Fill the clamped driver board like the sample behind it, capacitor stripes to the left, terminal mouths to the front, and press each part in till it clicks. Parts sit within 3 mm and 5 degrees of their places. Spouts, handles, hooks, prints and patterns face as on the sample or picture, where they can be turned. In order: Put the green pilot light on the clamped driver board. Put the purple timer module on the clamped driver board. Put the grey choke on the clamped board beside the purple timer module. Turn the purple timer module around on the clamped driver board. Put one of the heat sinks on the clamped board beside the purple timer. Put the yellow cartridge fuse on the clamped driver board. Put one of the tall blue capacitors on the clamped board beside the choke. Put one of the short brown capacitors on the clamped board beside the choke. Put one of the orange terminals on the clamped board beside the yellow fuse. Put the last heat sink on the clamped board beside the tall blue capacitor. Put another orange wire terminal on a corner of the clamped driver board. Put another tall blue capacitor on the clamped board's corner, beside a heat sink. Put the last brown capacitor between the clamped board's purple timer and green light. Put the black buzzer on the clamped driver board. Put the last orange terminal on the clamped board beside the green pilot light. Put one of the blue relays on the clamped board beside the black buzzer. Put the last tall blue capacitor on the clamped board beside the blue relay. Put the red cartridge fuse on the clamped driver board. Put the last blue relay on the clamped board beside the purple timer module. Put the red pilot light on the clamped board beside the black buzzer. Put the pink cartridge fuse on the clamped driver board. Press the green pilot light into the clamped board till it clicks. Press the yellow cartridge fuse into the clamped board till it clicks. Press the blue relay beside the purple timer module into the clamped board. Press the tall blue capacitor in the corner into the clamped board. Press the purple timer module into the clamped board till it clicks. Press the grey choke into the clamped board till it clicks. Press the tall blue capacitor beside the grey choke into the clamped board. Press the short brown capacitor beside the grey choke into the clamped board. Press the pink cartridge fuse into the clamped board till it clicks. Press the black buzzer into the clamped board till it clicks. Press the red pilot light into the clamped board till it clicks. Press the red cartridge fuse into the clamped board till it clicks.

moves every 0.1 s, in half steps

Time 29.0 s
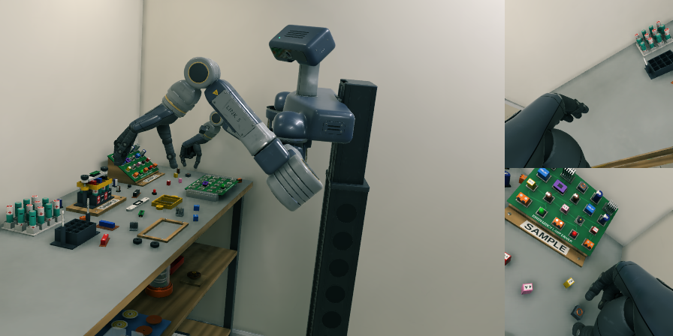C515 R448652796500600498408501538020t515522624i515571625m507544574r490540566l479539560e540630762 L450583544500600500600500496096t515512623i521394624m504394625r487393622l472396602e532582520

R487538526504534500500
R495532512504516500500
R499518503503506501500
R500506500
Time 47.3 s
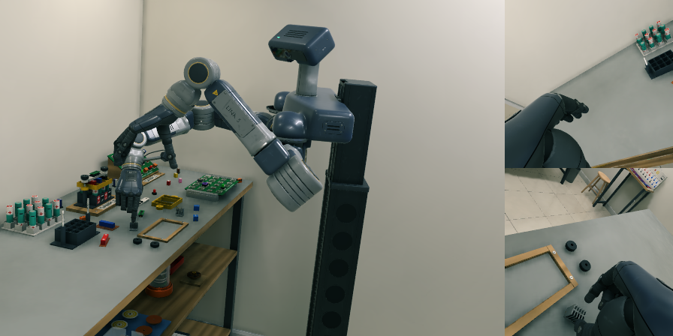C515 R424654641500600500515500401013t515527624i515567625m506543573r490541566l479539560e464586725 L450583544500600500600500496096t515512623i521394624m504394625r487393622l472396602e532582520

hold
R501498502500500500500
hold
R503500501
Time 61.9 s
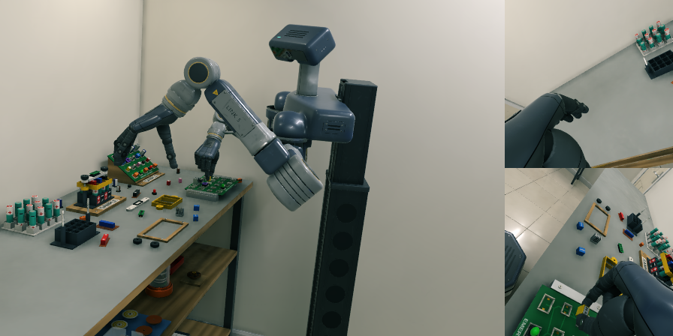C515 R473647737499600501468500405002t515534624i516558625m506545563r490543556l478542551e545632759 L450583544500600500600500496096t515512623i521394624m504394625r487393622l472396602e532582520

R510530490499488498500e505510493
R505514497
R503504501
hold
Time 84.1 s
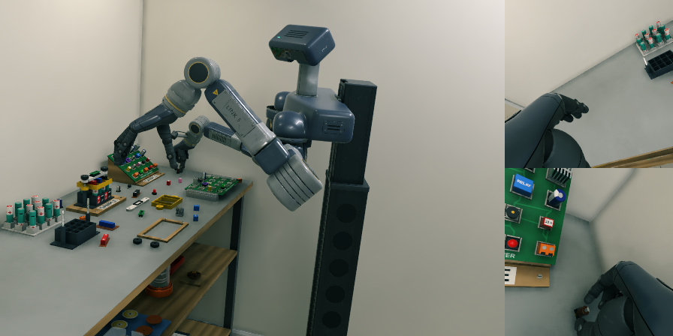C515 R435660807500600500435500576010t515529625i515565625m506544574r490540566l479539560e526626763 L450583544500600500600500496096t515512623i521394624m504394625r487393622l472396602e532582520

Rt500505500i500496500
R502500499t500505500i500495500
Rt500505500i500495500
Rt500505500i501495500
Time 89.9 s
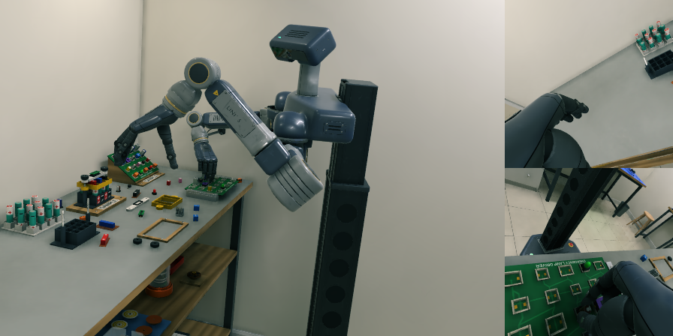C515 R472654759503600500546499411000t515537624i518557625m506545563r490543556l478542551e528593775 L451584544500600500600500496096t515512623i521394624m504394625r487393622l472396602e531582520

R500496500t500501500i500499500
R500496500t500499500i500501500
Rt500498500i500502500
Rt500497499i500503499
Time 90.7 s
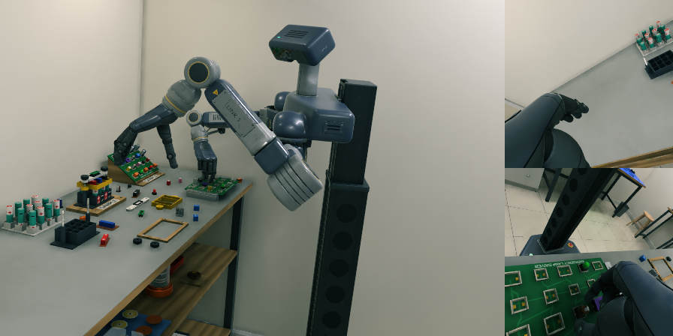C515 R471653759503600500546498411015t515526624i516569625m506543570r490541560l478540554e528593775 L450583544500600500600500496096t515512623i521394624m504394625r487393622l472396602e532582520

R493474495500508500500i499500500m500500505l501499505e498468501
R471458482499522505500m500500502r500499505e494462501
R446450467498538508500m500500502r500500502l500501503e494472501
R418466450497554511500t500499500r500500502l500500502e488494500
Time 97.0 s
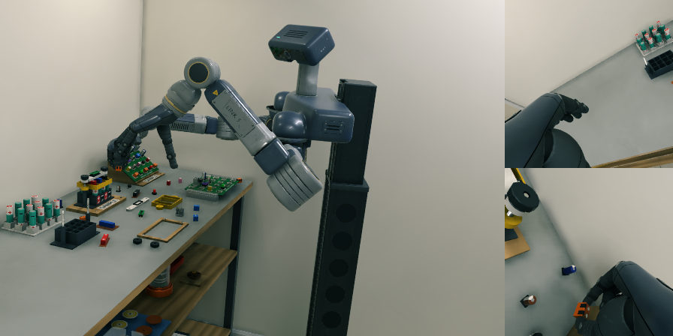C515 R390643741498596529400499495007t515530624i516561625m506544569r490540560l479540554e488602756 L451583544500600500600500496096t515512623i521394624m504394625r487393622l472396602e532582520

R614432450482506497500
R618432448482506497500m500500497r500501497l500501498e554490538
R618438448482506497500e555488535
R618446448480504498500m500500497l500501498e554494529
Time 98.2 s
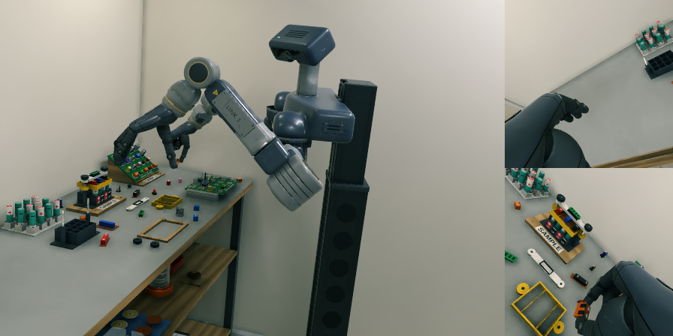C515 R444626716500600500400500503007t515530624i516561625m506545563r489543556l478542551e517606771 L450583544500600500600500496096t515512623i521394624m504394625r487393622l472396602e532582520

hold
hold
B500500499
B498499497
B497498494
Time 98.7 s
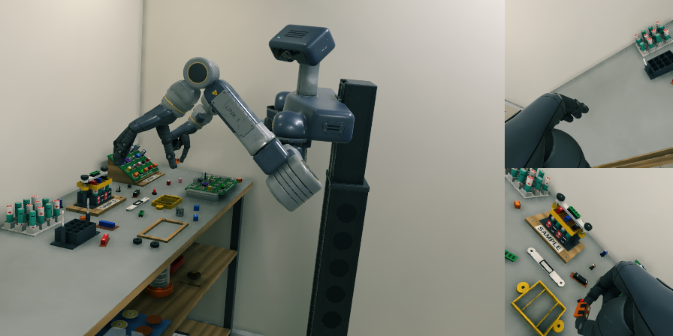C515 R445626717500600500400500504007t515530624i516561625m506545563r489543556l478542551e517606771 L450584545500600500600500495096t515512623i521394624m504394625r487393622l472396602e531582521

B495498491
R504498502498502501500 B494497489
B493497487
R503498501500500500500 B493496485
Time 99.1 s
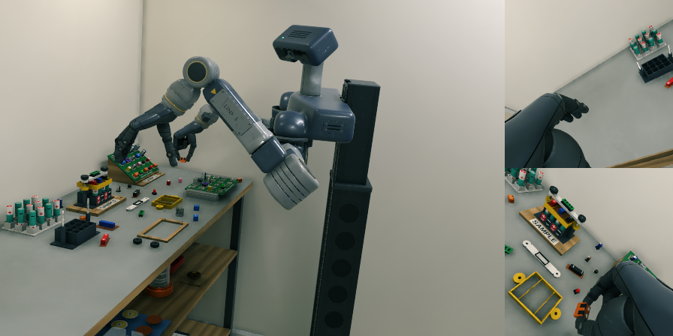C515 R450625722500600500400500508007t515530624i516561625m506545563r489543556l478542551e524606773 L450583550500600500600500492096t515512623i521394624m504394625r487393622l472396602e530582522

B492496484
B492496484
B492496484
B492496484
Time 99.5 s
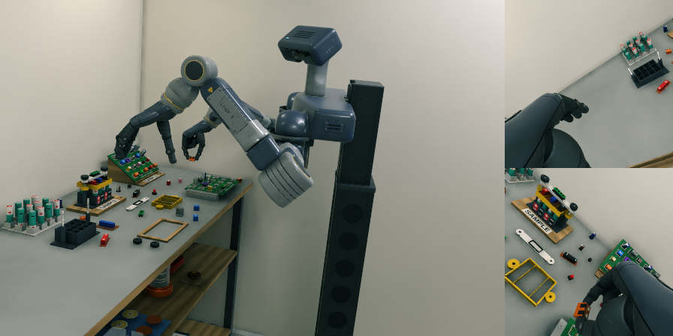C515 R458625728500600500401500513007t515530624i516561625m506545563r489543556l478542551e534606776 L448583557500600500599500487096t515512623i521394624m504394625r487393622l472396602e527582525

B493497486
B494497488
B495497490
R500500500 B497498493
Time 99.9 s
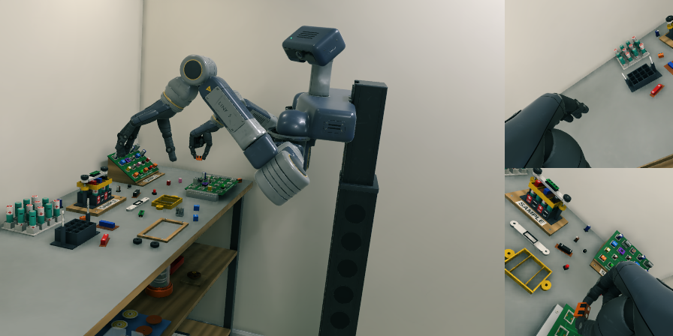C515 R463625733500600500401500516007t515530624i516561625m506545563r489543556l478542551e541606778 L448583562500600500599500484096t515512623i521394624m504394625r487393622l472396602e525582528

B498499496
hold
hold
hold
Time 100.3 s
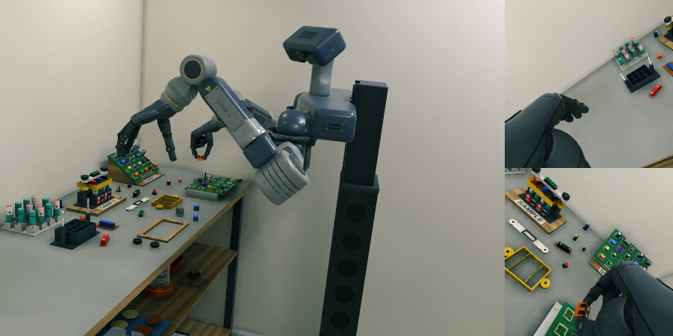C515 R464625733500600500401500517007t515530624i516561625m506545563r489543556l478542551e543606778 L448583562500600500599500483096t515512623i521394624m504394625r487393622l472396602e525582528

hold
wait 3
Rt502511497
hold
hold
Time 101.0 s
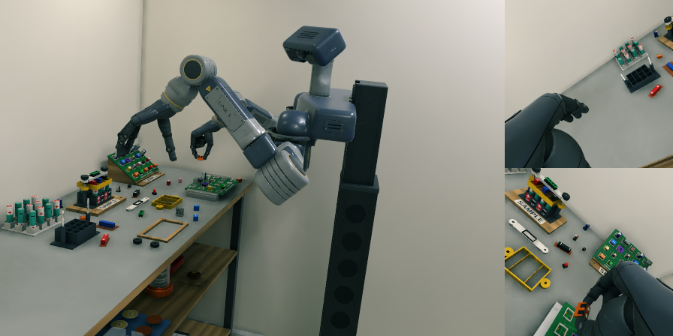C515 R464625733500600500401500517007t515531624i516561625m506545563r489543556l478542551e543606778 L448583562500600500599500483096t515512623i521394624m504394625r487393622l472396602e525582528

hold
hold
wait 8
B500502497
B502509485
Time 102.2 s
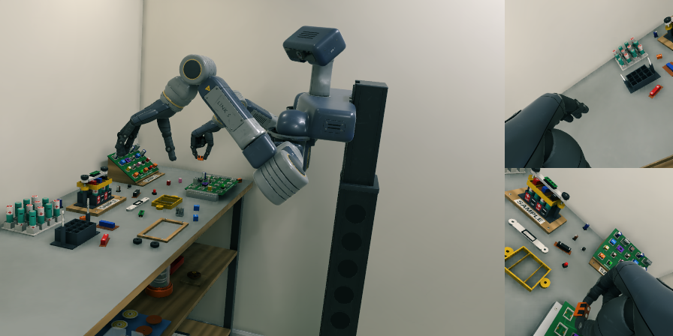C515 R464625734500600500402500518007t515531624i516561625m506545563r489543556l478542551e543606778 L447583563500600500598500482096t515512623i521394624m504394625r487393622l472396602e525582528

B505520467
B508530451
B509535443
B509535444
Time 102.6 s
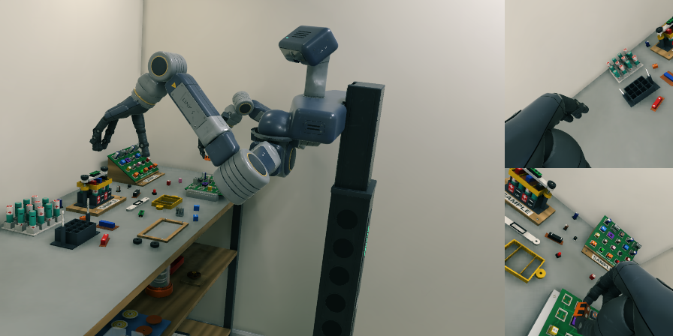C515 R472625735500600500405500532007t515531624i516561625m506545563r489543556l478542551e555606769 L429584568500600500595500468096t515512623i521394624m504394625r487393622l472396602e504582524

B507529452
B504519467
B502508485
B501500491
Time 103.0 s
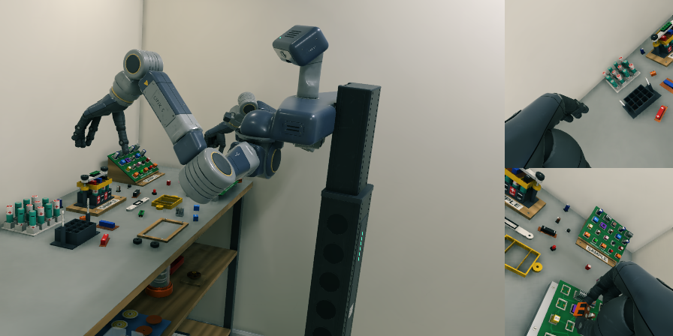C515 R476625735500600500408500540007t515531624i516561625m506545563r489543556l478542551e564606760 L420584573500600500592500460096t515512623i521394624m504394625r487393622l472396602e487582522

B502497482
B503496466
B504496453
B505495443
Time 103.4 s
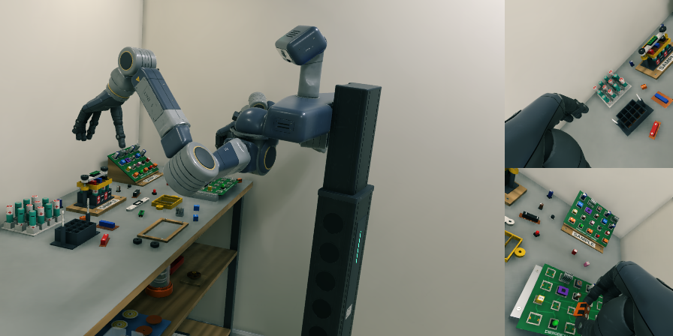C515 R488625746500600500413500550007t515531624i516561625m506545563r489543556l478542551e575606761 L413584591500600500587500450096t515512623i521394624m504394625r487393622l472396602e477582530

B506495435
B507494429
B507493427
B506493427
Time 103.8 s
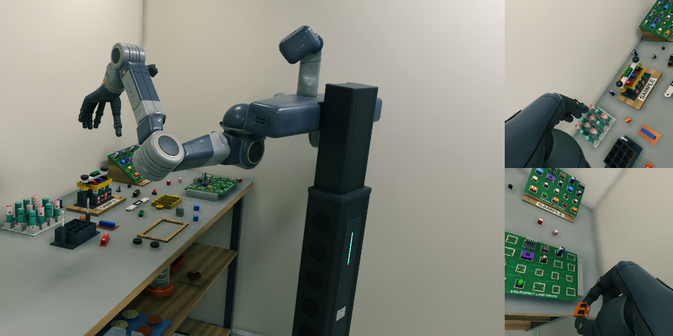C515 R512625761500600500426500567007t515531624i516561625m506545563r489543556l478542551e600606757 L406584626500600500574500433096t515512623i521394624m504394625r487393622l472396602e456582552

B506494430
B506494436
B505495445
B504496456
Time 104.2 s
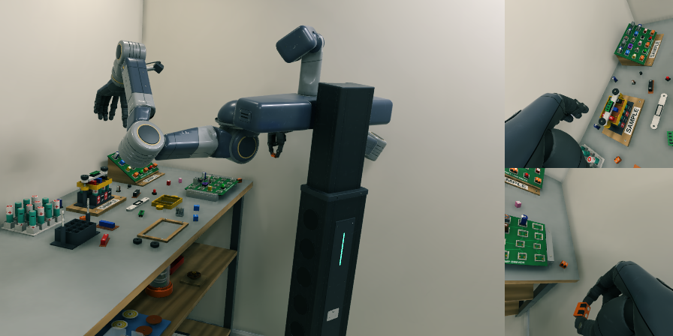C515 R536625770500600500440500580007t515531624i516561625m506545563r489543556l478542551e622606749 L407583656500600500560500420096t515512623i521394624m504394625r487393622l472396602e441582576

B503498469
B502499483
hold
hold
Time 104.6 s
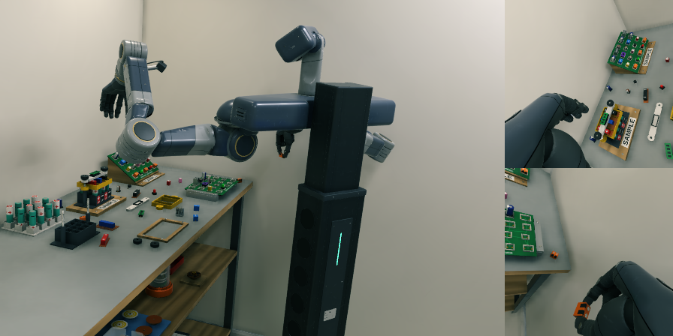C515 R541625771500600500443500582007t515531624i516561625m506545563r489543556l478542551e629606745 L407583663500600500557500418096t515512623i521394624m504394625r487393622l472396602e437582584

hold
hold
hold
R499500498500496500500
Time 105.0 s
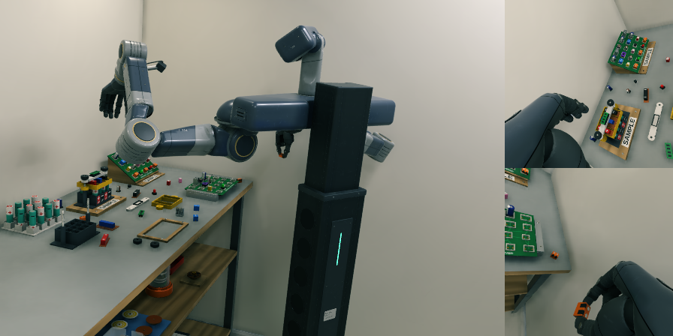C515 R541625771500600500443500582007t515531624i516561625m506545563r489543556l478542551e628606746 L407583663500600500557500418096t515512623i521394624m504394625r487393622l472396602e437582584

R493498492502488499500
R479498484502472496500
R464498474506456494500
R450500466509442495500
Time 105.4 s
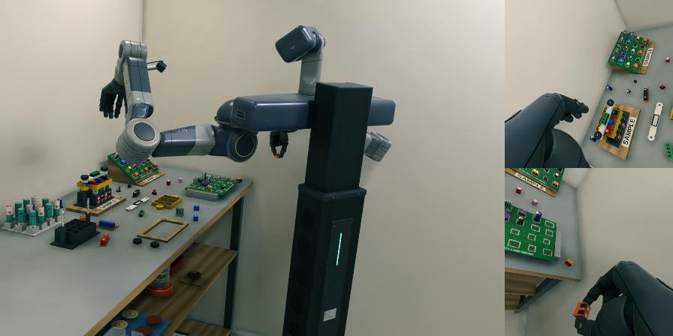C515 R535625767503600504424500565007t515531624i516561625m506545563r489543556l478542551e626606747 L407583663500600500557500418096t515512623i521394624m504394625r487393622l472396602e437582584

R439500459509432495500e469494523
R435500457510428494500
R437498456511428496500
R437500456511428498500
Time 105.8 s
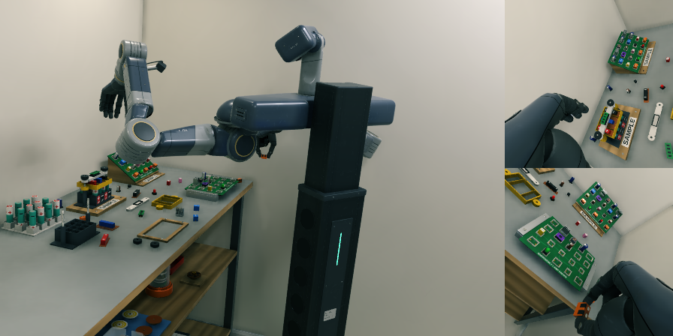C515 R521625758503599513401501517007t516531624i516561625m506545563r489543556l478542551e618605753 L407583663500600500557500418096t515512623i521394624m504394625r487393622l472396602e437582584

R437500456512428500500
R439500455513428502500e449500523
R440498456512428505500e445500520
R441500458510428506500e441508518
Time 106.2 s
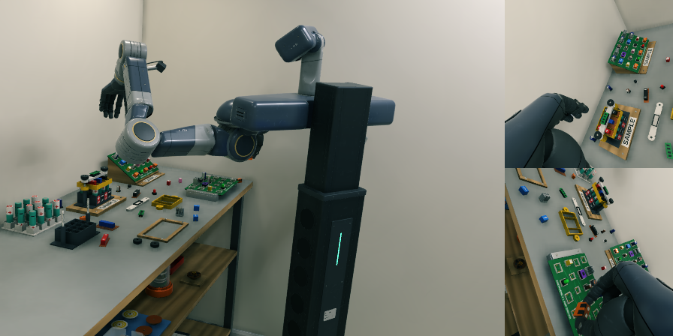C515 R507625749492597521407500463007t516531624i516561625m506545563r489543556l478542551e606605758 L407583663500600500557500418096t515512623i521394624m504394625r487393622l472396602e437582584

R439504459511428507500e433510516
R439520459511428507500e430516511
R440540461509428508500e432528502
R443566461506428510500e436542493
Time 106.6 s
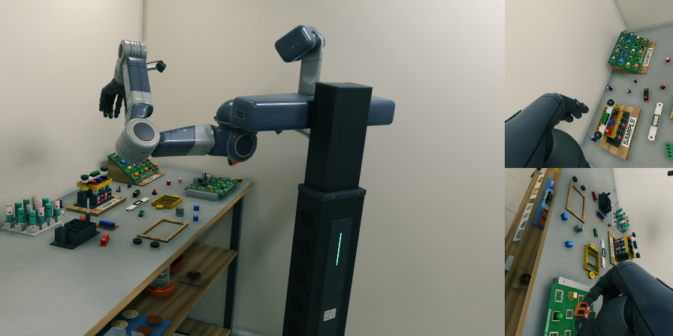C515 R492632740475595519439500421007t516531624i516561625m506545563r489543556l478542551e591609760 L407583663500600500557500418096t515512623i521394624m504394625r487393622l472396602e437582584

R449586465507432512500e441550486
R462590474506446510500t500511497e453546483
R474580483504462507500e468536484
R489554493502480503500
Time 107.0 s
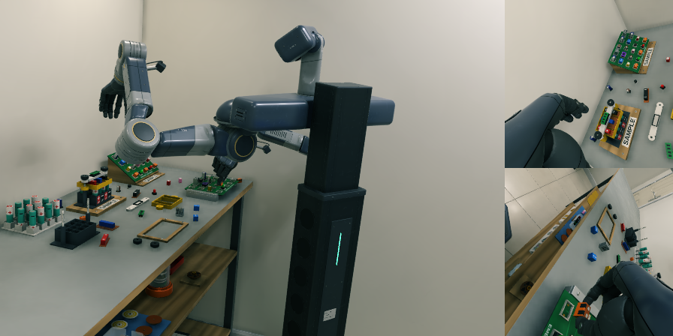C515 R484650735465593510471500404007t515531624i516561625m506545563r489543556l478542551e581618757 L407583663500600500557500418096t515512623i521394624m504394625r487393622l472396602e437582584

R498526497501492502500
R502508499
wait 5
R503498501
hold
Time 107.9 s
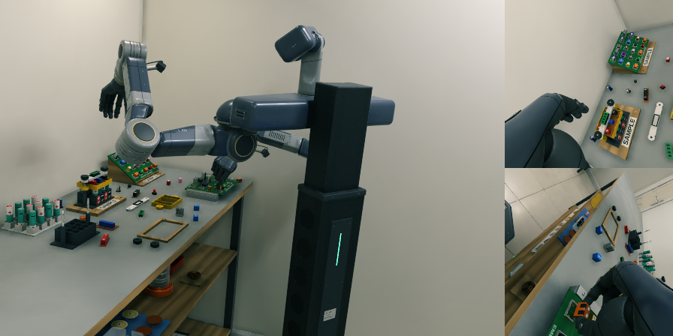C515 R483652735464593510473500404007t515531624i516561625m506545563r489543556l478542551e580620756 L407583663500600500557500418096t515512623i521394624m504394625r487393622l472396602e437582584

hold
hold
R506504499499504503500
R507508496499508503500
R505510497
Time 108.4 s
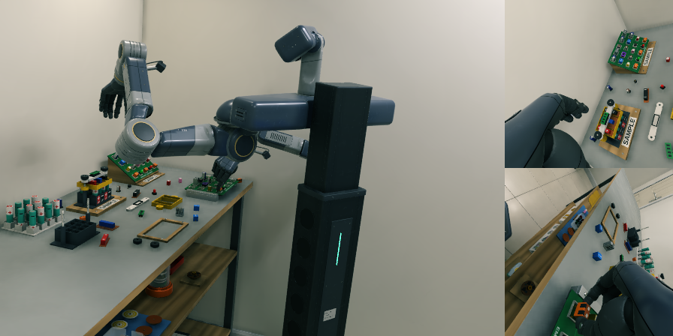C515 R484653734464592511470499405007t515531624i516561625m506545563r489543556l478542551e581621755 L407583663500600500557500418096t515512623i521394624m504394625r487393622l472396602e437582584

R503510501
R503510501
R502506499
R503502498
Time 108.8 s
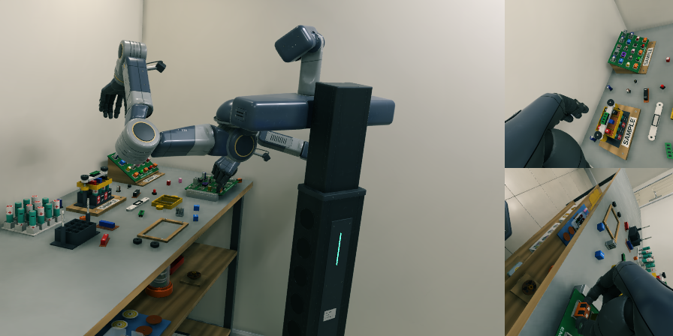C515 R484655734464592511469499405007t515531624i516561625m506545563r489543556l478542551e582622755 L407583663500600500557500418096t515512623i521394624m504394625r487393622l472396602e437582584

hold
hold
R503500501t502510497
R503502501t503514496i502486495r500500501
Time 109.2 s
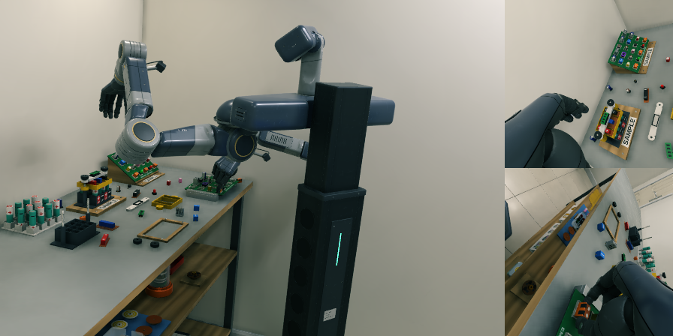C515 R484655734463592511470499405007t515531624i516561625m506545563r489543556l478542551e582622755 L407583663500600500557500418096t515512623i521394624m504394625r487393622l472396602e437582584

R502510499t504524491i504477490m500500501l501499501
R502518499t505532486i506469485
R504524500
R503528501499500498500t506532486m500500499r500501499
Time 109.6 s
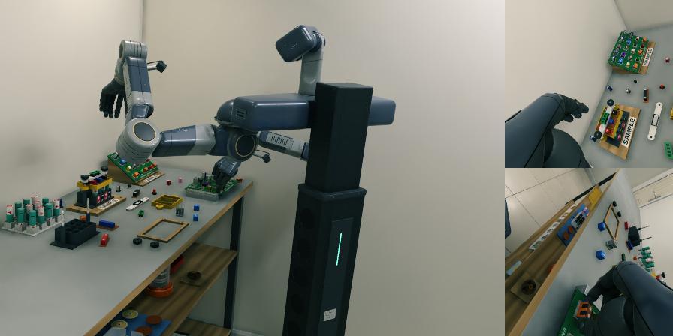C515 R484656734462592511469499405006t513532624i516560625m507545564r490542557l478541552e582623754 L408583663500600500557500418096t515512623i521394624m504394625r487393622l472396602e437582584

R503528501t505531486i506469484l500501499
R503530501
hold
R503530501
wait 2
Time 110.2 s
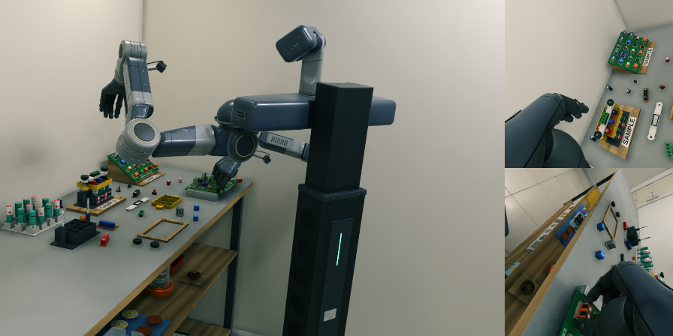C515 R484656734462592510469498405006t513531623i516559625m507545563r490543556l478542551e582624754 L408583663500600500557500418096t515512623i521394624m504394625r487393622l472396602e437582584

R503512501t503517495i503484494e498494504
R503496501t501500500i500499500e496486509
R503494501t500498500i500501500
Rt499497500i500502500
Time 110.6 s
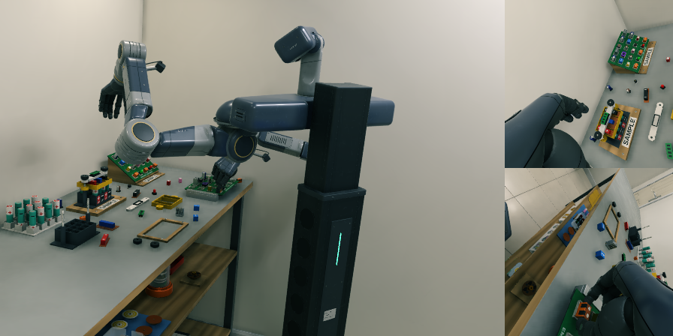C515 R484656734464593510469499405009t513529624i516562625m507545563r490543556l478542551e582622755 L407584663500600500557500418096t515512623i521394624m504394625r487393622l472396602e437582584

R503496498t499497500i500502500
R503494498t500497500i500502500
R500486496t500498500
R496474489499498498500t501499500i500503500m500499505r500498503l500498503
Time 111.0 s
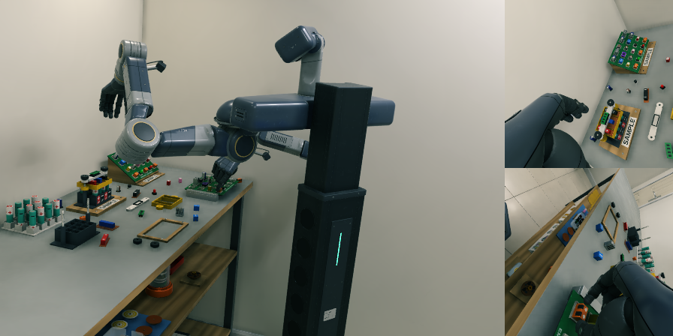C515 R484653734464593511470499405013t513526624i516564625m507545563r490543556l478542551e582622755 L407583663500600500557500418096t515512623i521394624m504394625r487393622l472396602e437582584

R484464468499496494500m500499504r500499503l501497505
R468460445497496488500t502500501i500503500m500499508r500498507l500499503
R451474415494492482500r500500504l501499505e409462502
R440490394495490480500i499501500m500501504r500500502e389464488
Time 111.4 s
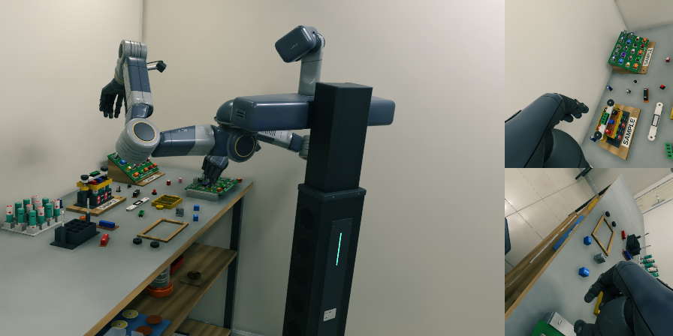C515 R475647719474596506474499403014t515526625i516568625m507543571r490541562l478539557e568615757 L407583663500600500557500418096t515512623i521394624m504394625r487393622l472396602e437582584

R434498383494490478500m500500502r500500502l501499504e379470471
R433498381494490478500m500500502r500500502e374472455
R434498383495490480500r500500502e377474440
R439500387495490480500m500500502r500500502e386474427
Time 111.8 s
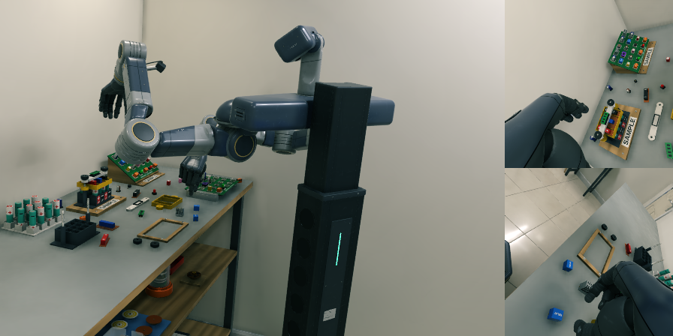C515 R461647694490600501482500402014t515526625i515568625m507543573r490541565l479539560e542608747 L407583663500600500557500418096t515512623i521394624m504394625r487393622l472396602e437582584

R449512405497492483500e406482425
R461522428499494487500r500499501e430492432
R479526459498496492500e459502454
R494524482499498498500
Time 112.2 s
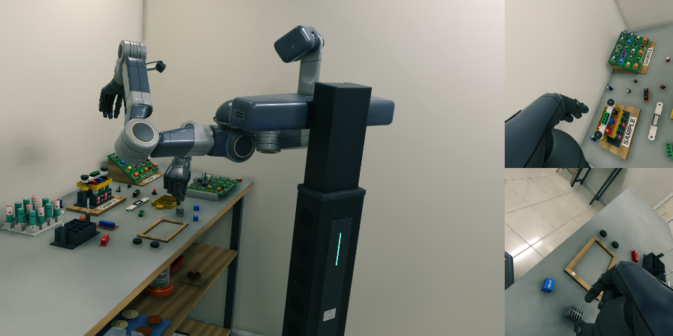C515 R454652680500600500486500401014t515526625i515568625m507543574r490540566l479539560e526606733 L407584663500600500557500418096t515512623i521394624m504394625r487393622l472396602e437582584

R502516496
hold
hold
hold
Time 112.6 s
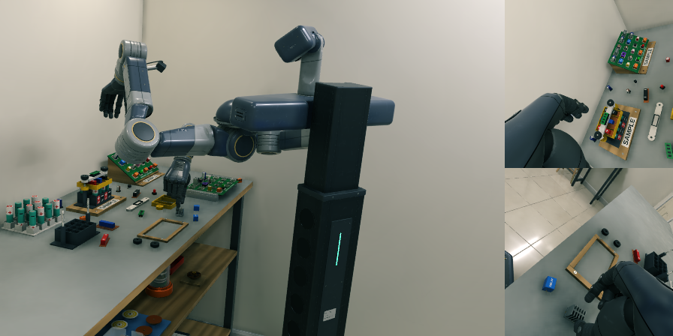C515 R454653680500600500486500401014t515526625i515568625m507543574r490540566l479539560e526607733 L407583663500600500557500418096t515512623i521394624m504394625r487393622l472396602e437582584

R502508499
R502516499
R502518499
R502518499500500500500
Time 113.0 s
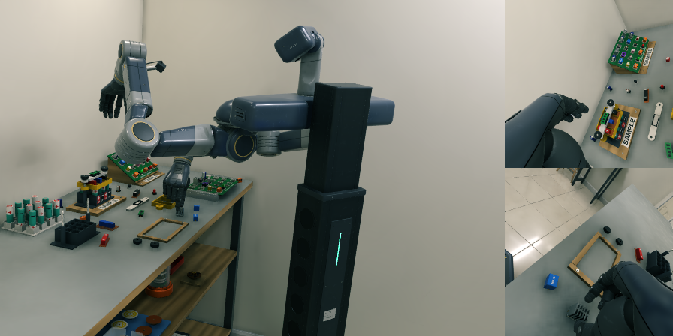C515 R454657680500600500486500401014t515526625i515568625m507543574r490540566l479539560e526608732 L407583663500600500557500418096t515512623i521394624m504394625r487393622l472396602e437582584

R503516498
R503510498
R503504501
hold
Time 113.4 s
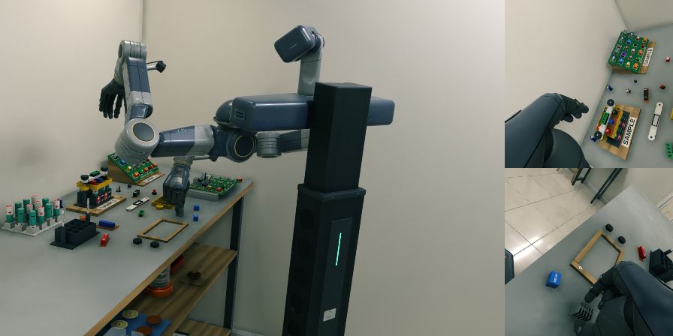C515 R454659680500600500486500401014t515526625i515568625m507543574r490540566l479539560e526610732 L407583663500600500557500418096t515512623i521394624m504394625r487393622l472396602e437582584

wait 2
R503500498t500506500i500495500
hold
Rt500506500i500495500
R503500501t500505500i501495500
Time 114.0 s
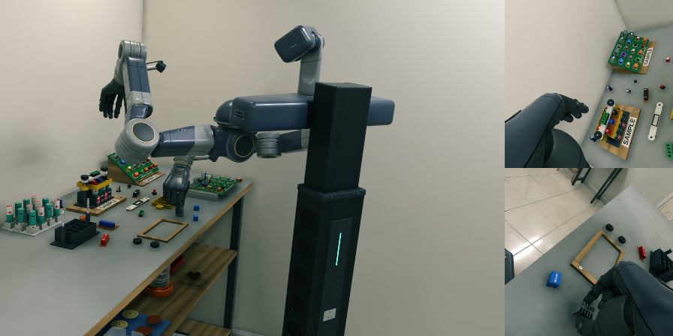C515 R454659680500600500486500401007t515532625i515563625m507543574r490540566l479539560e526610732 L407583663500600500557500418096t515512623i521394624m504394625r487393622l472396602e437582584

Rt500505500i501495500
R503498501t500501500i500498500
R503492501t500505498i500495498m499500499l500500499
R504482507500504500500t501509497i501491497m500500497r500500497l500500498
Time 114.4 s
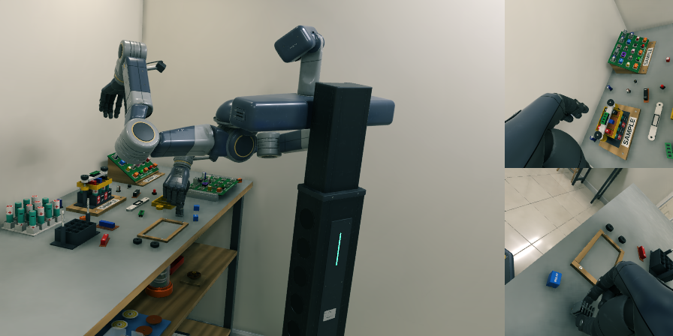C515 R454659680500600500486500401004t515533625i515561626m506543574r490540566l479539559e526610732 L407583663500600500557500418096t515512623i521394624m504394625r487393622l472396602e437582584

R506460526500514500500t501512496i502490496l501500497
R510442550500528500500m500500497r500500497e528476544
R516432583500542500500i502490497m500500497r500500497l501501497e551474563
R519432612500554500500m500500497r500500497e569476571
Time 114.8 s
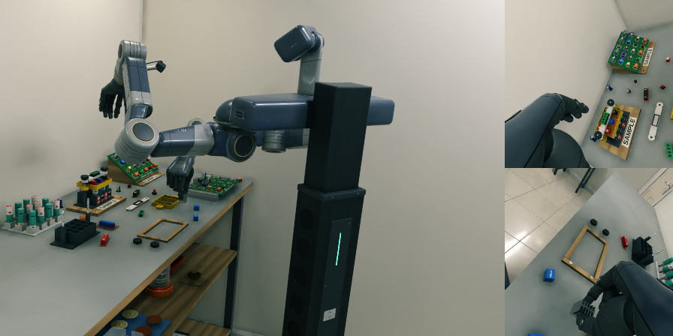C515 R455648691500600500467500406002t515535624i516561625m506544570r490540562l479539556e533606741 L407583663500600500557500418096t515512623i521394624m504394625r487393622l472396602e437582584

R521448627500562500500i501489497m500500497r500500497l500500498e576480567
R523466630500562500500m500500497r500501497l500500498e579490556
R522484633500562500500e577496545
R522494633500562500500m500500497r500501498l500501498e572496537
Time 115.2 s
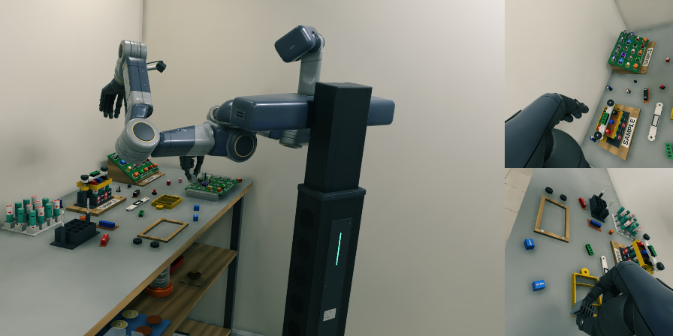C515 R459640720500600500427500431002t515535624i515561625m507544567r490541559l479540553e551603754 L407583663500600500557500418096t515512623i521394624m504394625r487393622l472396602e437582584

R522498633500562500500e568494530
R522500633500562500500m500500497r500501498e560492523
R522500633500562500500
R522500633502562499500m500501498r499501499l500501499
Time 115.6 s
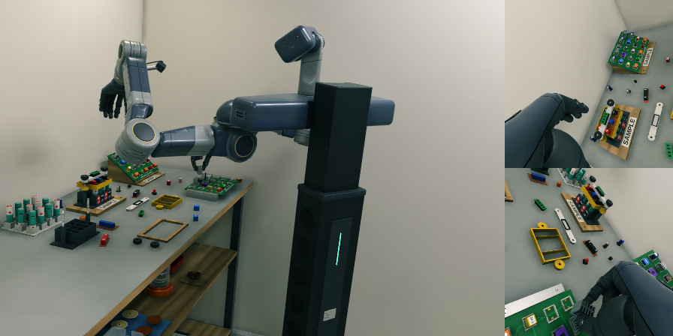C515 R463640749500600499404500472002t515535624i515561625m507544564r490542557l479540552e564602760 L407583663500600500557500418096t515512623i521394624m504394625r487393622l472396602e437582584

R521502631502562499500
R520508622503560501500e523488508
R517526601503552501500e518496503
R514544575501540502500e504510500
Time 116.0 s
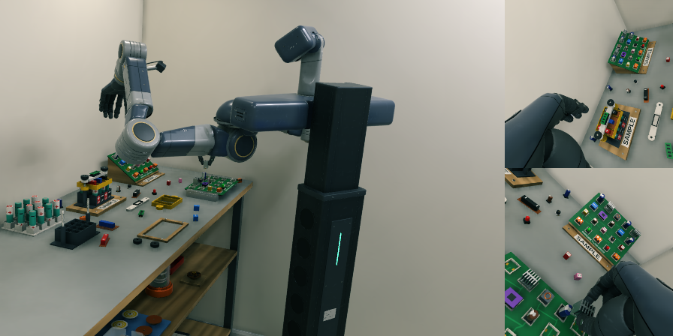C515 R467643775500600500401500516003t515535624i515561625m507545563r490542556l478541551e570600761 L407583663500600500557500418096t515512623i521394624m504394625r487393622l472396602e437582584

R508544542500524500500
R505530516
R503514501502502499500
hold
